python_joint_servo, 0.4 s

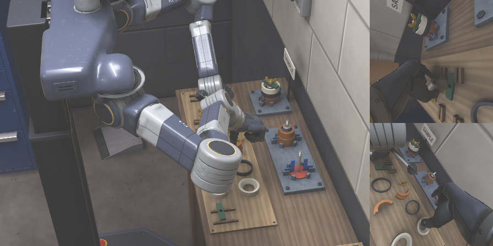R joints 49 86 -111 121 42 -52 61, 414 -92 121, 0 0 -100, 87 49 0, 47, tips 15 4 125, 15 89 126, 6 43 74, -10 40 66, -22 39 60. L joints 19 79 -127 98 57 -97 125, 382 197 19, -28 31 -91, -75 -66 0, 21, tips 15 -22 124, 16 -72 125, 6 -43 74, -10 -40 66, -21 -39 60. Torso joints 606. Base. Camera 112 -1357 1299, 8 76 -64, 99 -14 -5
right.servo_j([0.847, 1.493, -1.932, 2.113, 0.729, -0.908, 1.068])
right.gripper.move(0.047)
right.move_thumb(0.015, 0.004, 0.125)
right.move_index(0.015, 0.089, 0.126)
right.move_middle(0.006, 0.043, 0.074)
right.move_ring(-0.010, 0.040, 0.066)
right.move_little(-0.022, 0.039, 0.060)
left.servo_j([0.331, 1.387, -2.213, 1.719, 0.992, -1.700, 2.180])
left.gripper.move(0.021)
left.move_thumb(0.015, -0.022, 0.124)
left.move_index(0.016, -0.072, 0.125)
left.move_middle(0.006, -0.043, 0.074)
left.move_ring(-0.010, -0.040, 0.066)
left.move_little(-0.021, -0.039, 0.060)
torso.move(0.606)
base.move(0.000, 0.000, 0.000)

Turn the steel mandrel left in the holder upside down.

right.move_middle(0.006, 0.044, 0.074)
right.move_little(-0.021, 0.039, 0.060)
left.servo_j([0.331, 1.382, -2.215, 1.718, 0.987, -1.699, 2.183])
left.gripper.move(0.014)
left.move_thumb(0.015, -0.027, 0.124)
left.move_index(0.016, -0.065, 0.125)
left.move_ring(-0.010, -0.040, 0.067)
left.move_little(-0.021, -0.038, 0.059)
